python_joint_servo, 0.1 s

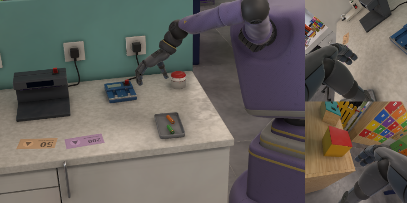R joints 135 7 -76 95 -95 104 -94, 479 31 323, 0 0 -100, 100 0 0, 83, tips 17 -11 104, 26 92 107, 7 92 107. L joints 48 135 -49 126 78 -49 77, 360 589 147, 0 -1 -100, -57 -82 1, 83, tips 17 11 104, 26 -92 107, 7 -92 107. Torso joints 183. Camera -618 1953 915, 52 -72 -46, -82 -57 -3
right.servo_j([2.362, 0.124, -1.324, 1.653, -1.659, 1.811, -1.638])
right.gripper.move(0.083)
right.move_thumb(0.017, -0.011, 0.104)
right.move_index(0.026, 0.092, 0.107)
right.move_middle(0.007, 0.092, 0.107)
left.servo_j([0.833, 2.348, -0.850, 2.202, 1.367, -0.863, 1.342])
left.gripper.move(0.083)
left.move_thumb(0.017, 0.011, 0.104)
left.move_index(0.026, -0.092, 0.107)
left.move_middle(0.007, -0.092, 0.107)
torso.move(0.183)

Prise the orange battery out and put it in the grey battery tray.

finish()
